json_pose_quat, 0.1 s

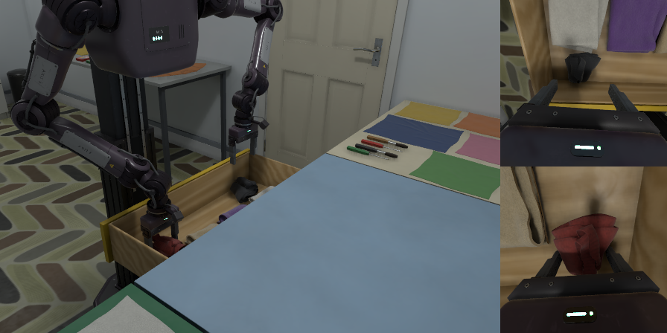R 182 -122 657, 0 0 -100, -2 -100 0, 85. L 153 307 792, -1 0 -100, -6 -100 0, 100. Base. Camera 984 -766 1425, -53 72 -45, 80 60 2
{"right": {"position": [0.182, -0.122, 0.657], "rotation": [0.000, 1.000, -0.011, -0.001], "gripper": 0.085}, "left": {"position": [0.153, 0.307, 0.792], "rotation": [0.001, 1.000, -0.028, -0.003], "gripper": 0.100}, "base": [0.000, 0.000, 0.000]}

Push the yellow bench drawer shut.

{"right": {"position": [0.183, -0.123, 0.657], "rotation": [0.001, 1.000, -0.011, 0.002], "gripper": 0.100}, "left": {"rotation": [0.000, 1.000, -0.028, -0.002]}}
